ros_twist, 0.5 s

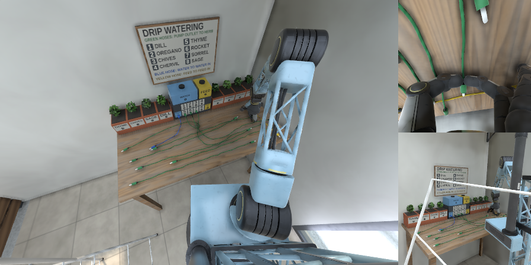R 743 -241 803, 10 -18 -98, 99 14 8, 0, tips 0 -15 156, 30 115 164, 0 8 158, -30 112 167. Base. Head -2 54. Camera 13 201 1605, 59 -2 -81, -3 -100 0

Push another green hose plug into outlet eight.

twist: {linear: {x: 0.000, y: 0.000, z: 0.000}, angular: {x: 0.00, y: 0.00, z: 0.00}}
gripper: {position: 0.000}
thumb: {thumb_x: 0.000, thumb_y: 0.004, thumb_z: 0.000}
index: {index_x: 0.000, index_y: -0.008, index_z: 0.005}
middle: {middle_x: 0.000, middle_y: -0.002, middle_z: -0.001}
ring: {ring_x: 0.000, ring_y: -0.022, ring_z: 0.011}
cmd_vel: {linear: {x: 0.000, y: 0.000}, angular: {z: 0.000}}
head: {pan: 0.00, tilt: 0.00}
